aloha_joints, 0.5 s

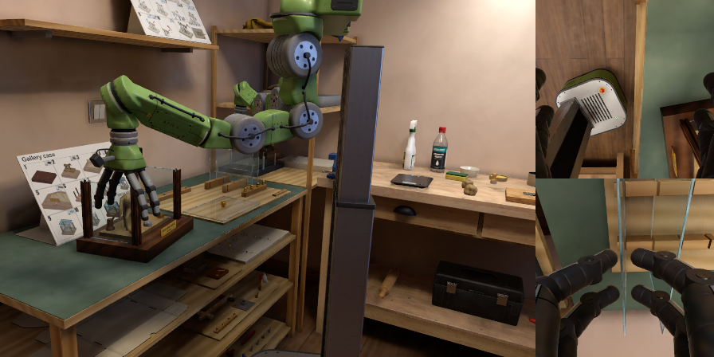R joints 60 32 37 36 140 124 10, 385 -697 1032, 9 -4 -99, 38 92 0, 10, tips 18 -13 146, 18 13 147, -18 13 147, -18 -13 147. L joints 35 -9 75 47 118 150 -120, 439 448 1046, 0 0 -100, 92 -39 0, 126, tips 18 74 147, 18 -74 147, -18 -74 147, -18 74 147. Torso joints 824. Base. Camera 20 1378 1356, 10 -97 -23, -99 -11 4
[0.613, -0.150, 1.309, 0.820, 2.063, 2.618, -2.096, 1.00, 0.018, 0.074, 0.147, 0.018, -0.074, 0.147, -0.018, -0.074, 0.147, -0.018, 0.074, 0.147, 1.053, 0.562, 0.641, 0.624, 2.448, 2.173, 0.166, 0.08, 0.018, -0.013, 0.146, 0.018, 0.013, 0.147, -0.018, 0.013, 0.147, -0.018, -0.013, 0.147, 0.824, 0.000, 0.000, 0.000]

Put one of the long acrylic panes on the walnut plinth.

[0.613, -0.150, 1.308, 0.820, 2.063, 2.617, -2.096, 1.00, 0.018, 0.074, 0.147, 0.018, -0.074, 0.147, -0.018, -0.074, 0.147, -0.018, 0.074, 0.147, 1.051, 0.549, 0.651, 0.630, 2.444, 2.179, 0.164, 0.08, 0.018, -0.012, 0.146, 0.018, 0.013, 0.147, -0.018, 0.014, 0.146, -0.018, -0.013, 0.147, 0.824, 0.000, 0.000, 0.000]
